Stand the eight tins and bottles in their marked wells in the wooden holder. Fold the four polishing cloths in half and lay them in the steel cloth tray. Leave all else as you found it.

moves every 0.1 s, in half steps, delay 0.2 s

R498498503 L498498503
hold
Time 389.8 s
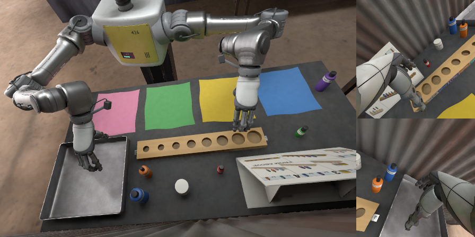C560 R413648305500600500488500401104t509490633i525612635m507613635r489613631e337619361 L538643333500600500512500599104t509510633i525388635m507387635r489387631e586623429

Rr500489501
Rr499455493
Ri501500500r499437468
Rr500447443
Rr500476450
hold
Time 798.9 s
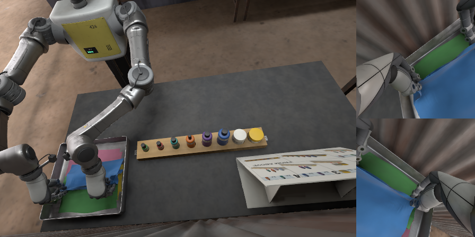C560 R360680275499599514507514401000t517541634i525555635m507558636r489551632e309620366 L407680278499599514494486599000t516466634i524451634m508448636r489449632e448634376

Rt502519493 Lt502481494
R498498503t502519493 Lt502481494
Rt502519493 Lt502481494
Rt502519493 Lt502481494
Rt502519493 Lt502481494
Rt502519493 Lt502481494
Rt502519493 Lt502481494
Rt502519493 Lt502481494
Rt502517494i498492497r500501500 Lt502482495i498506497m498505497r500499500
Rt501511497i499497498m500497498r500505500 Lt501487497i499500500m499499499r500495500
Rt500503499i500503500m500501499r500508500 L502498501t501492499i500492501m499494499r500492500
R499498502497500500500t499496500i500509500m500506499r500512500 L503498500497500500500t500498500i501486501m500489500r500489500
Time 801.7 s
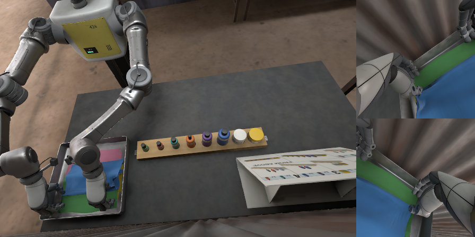C560 R360680267500600502507502400032t515527634i525575635m507575635r489575632e311621366 L408680271499600502493498600032t515473634i525425635m507425635r489425631e446635376

R501472498493500500500 L501470498493500500500t500502500
R499466504493500500500t500497500i500503500m500503500r500503500 L500466503493500500500t499503500i500497500m500497500r500497500
R499464512493500500500 L500464510493500500500
R498462520t500497500i500503500m500503500r500503500 L498462520t499503500i500497500m500497500r500497500e522486503
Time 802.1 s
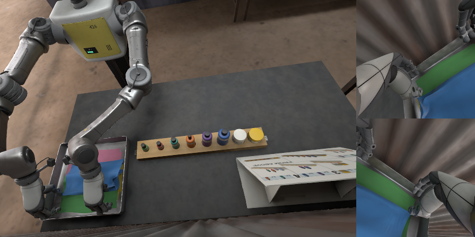C560 R360675265500600497507497400039t514523634i525578635m507578635r489579632e311619366 L408675268500600497493503600038t514476634i525422635m507422635r489421631e446634376

R498460530497500500500 L500462532497498500500
R497458539t500497500i500503500m500503500r500503500 L497460539t499503500i500497500m500497500r500497500
R496460544500500500500 L496462544500500500500
R497462547t499497500i500503500m500503500r500503500 L498464545t499504500i500497500m500497500r500497500
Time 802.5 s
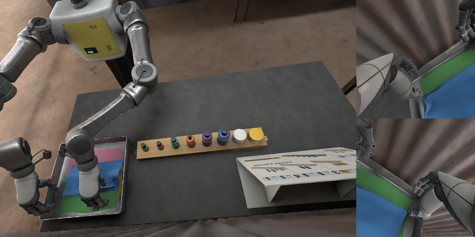C560 R360667269500600494507494400045t514520634i525581635m507581635r489582632e304614366 L408667273500600493493507600044t514479634i525419635m507419635r489418632e452632377

R496468551 L499468550t500502500
R498474559t499496500i500504500m500504500r500504500 L496474558t499504500i500496500m500496500r500496500
R496480568t500498500i500502500m500502500r500502500 L495480567t500502500i500498500m500498500r500498500
R495484574t499496500i500504500m500504500r500504500 L496486575t499504500i500496500m500496500r500496500e539502515
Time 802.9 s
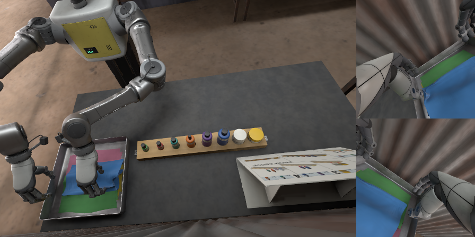C560 R359660279500600493507493400051t513517634i525584635m507584635r489585632e294607368 L408660283500600493493507599051t513483634i525416635m507416635r489415632e461631379

R494488579t500498500i500502500m500501500r500502500 L496490580t500502500i500498500m500499500r500499500
R496490580504500501500t499496500i500504500m500504500r500504500 L494490579504500501500t499504500i500496500m500496500r500496500
R496490580t500498500i500502500m500502500r500502500 L495490577t500502500i500498500m500498500r500498500
R494488579504500501500t499496500i500504500m500505500r500504500 L495490577506500499500t499504500i500496500m500495500r500495500
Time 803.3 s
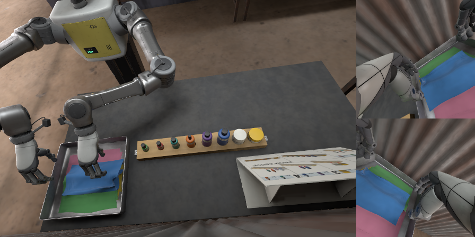C560 R358657295500600493507493400058t513514634i525588635m507588635r489589632e284601372 L406657298500600492493508599058t513486634i525412635m507412635r489412632e470632383

R495488577504500501500t500498500i500502500m500502500r500502500 L494490579506502499500t500502500i500498500m500498500r500498500
R495490574t499496499i500503500m500503500r500503500 L495490574t499504500i500497500m500497500r500497500e519500511
R497492564504500501500 L497492564504500501500i500498500e516496509
R498494545t500498500 L498494545
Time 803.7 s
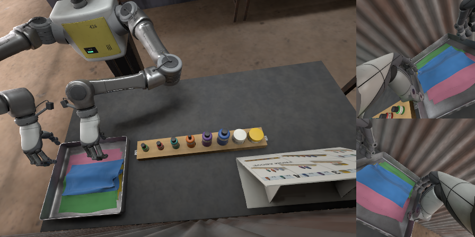C560 R357655312500600494506494400065t512510634i525592635m507592635r489592632e276597376 L405656315500600494493506600065t512490634i525408635m507408635r489408632e477633386

R501496527 L498498528
R499496512
R499498504
hold
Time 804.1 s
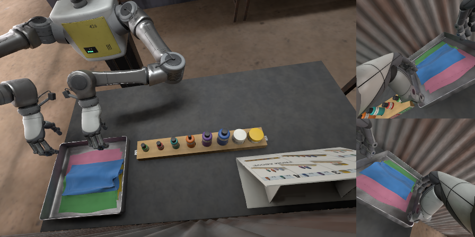C560 R356655320500600495506495400069t512508634i525593635m507593635r489594632e273595379 L405655323500600495493505600069t512492634i525407635m507407635r489406632e480633388

hold
L502500494t500499500i500502500m500502500r500502500
L503506482503500500500m500501500r500504500
L505514465504500501500t500494500i500505500m500502500r500504500
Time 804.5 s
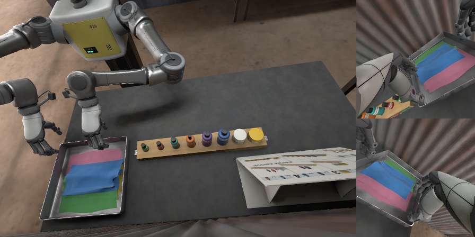C560 R356655320500600496506496400069t512508634i525593635m507593635r489594632e273595379 L405655323500600496493504600069t512492634i525407635m507407635r489406632e480633388

L507520451504500501500t500499500i500503500m500503500r500502500
L510524444504500501500t501497500i500505500m500505500r500504500
L510524441504500501500t501497500i500505500m500505500r500505500
L510526441504500501500t500497500i500505500m500505500r500505500
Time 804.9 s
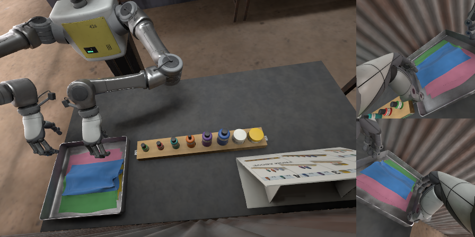C560 R356655320500600496506496400069t512508634i525593635m507593635r489594632e273595379 L406658316500600499493501600063t512489634i525411635m507409635r489410632e477633387

L511526439503500500500t501497500i500504500m500505500r500505500
L511526439503500500500t501496500i500504500m500505500
L511526439504500501500i500504500m500505500r500504500
L509526445t501496500m500503500
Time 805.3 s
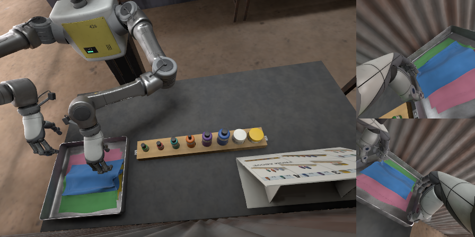C560 R356655320500600496506496400069t512508634i525593635m507593635r489594632e273595379 L408664302500600504493496600054t513486634i525416635m507415635r489416632e472634384

L509526452500500500500t501495500i500502500m500503500r500503500e466498486
L508528464500500500500t501495500
L504528473i500502500
L502528480t500492498i500506499m500503499
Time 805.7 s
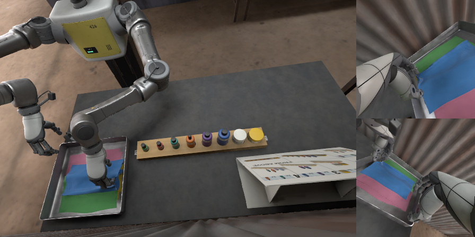C560 R356655320500600496506496400069t512508634i525593635m507593635r489594632e273595379 L410671289500600508493492599043t514480634i525421635m507421635r489420632e464634381

L500526486t500499500i500501500m500499500
L502524494i500499500m500499500
L501520498i500497501
L500518503
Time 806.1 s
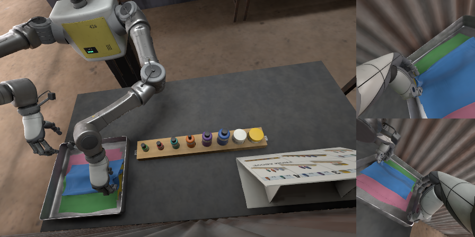C560 R356655320500600496506496400069t512508634i525593635m507593635r489594632e273595379 L410677285499600508493492599036t514475634i525424635m507422635r489421632e460636380

L500516503
L500512503
L500506503
L500502503
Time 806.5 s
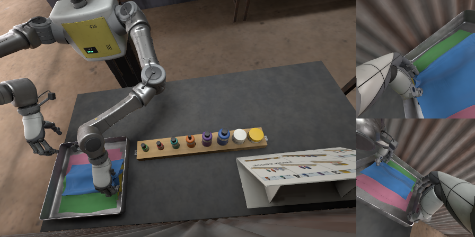C560 R356655320500600496506496400069t512508634i525593635m507593635r489594632e273595379 L410681284499600508493492599040t514477634i525421636m507421635r489421632e460638380

hold
hold
Lt501496500i500505500m500503500r500504500
Lt501494500i500506500m500505500r500506500
Li500506500
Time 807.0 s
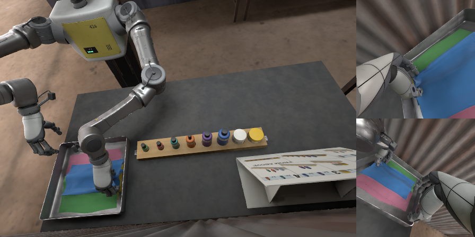C560 R356655320500600496506496400069t512508634i525593635m507593635r489594632e273595379 L410682284499600507493493600040t514477634i525422636m507421635r489421632e459639380

Lt501495500i500506500m500505500r500506500
Lt501496500i500506500m500505500r500506500
Lt501496500i500506500m500505500r500506500
Lt501496500i500506500m500505500r500506500
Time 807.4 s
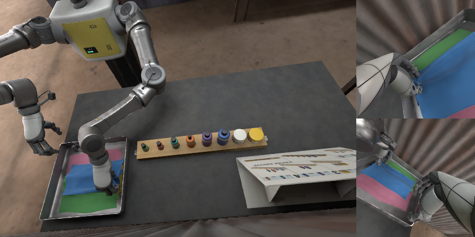C560 R356655320500600496506496400069t512508634i525593635m507593635r489594632e273595379 L410682284499600507493493600026t515471634i525430636m507427635r489429632e459639380

Lt501495500i500506500m500505500r500506500
Lt501495500i500507500m500505500r500506500
Lt501495500i500507499m500505500r500506500
Lt501495500i500507499m500505500r500506500
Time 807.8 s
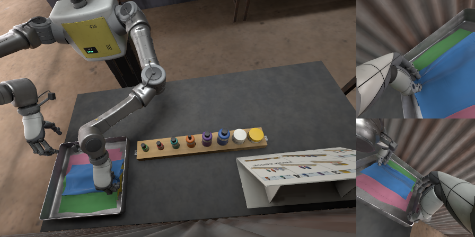C560 R356655320500600496506496400069t512508634i525593635m507593635r489594632e273595379 L410682284499600507493493600014t516465634i525437636m507434635r489436632e459639380

Lt501495500i500506500m500505500r500506500
Lt501495500i500505500m500505500r500506500
Lt501495500i500505499m500505500r500506499
Lt501495500m500505500
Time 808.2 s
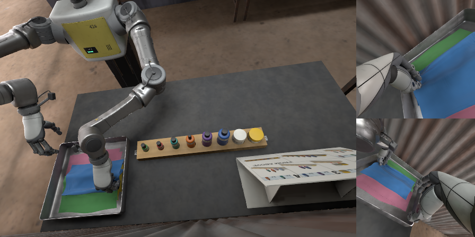C560 R356655320500600496506496400069t512508634i525593635m507593635r489594632e273595379 L410682284499600507493493600001t517459634i525445636m507440635r489444632e459639380

Lt501494500m500506500
Lt501493500m500506500
Lt501493498i499503499m500503499
Lt502485495i498506498m499505497
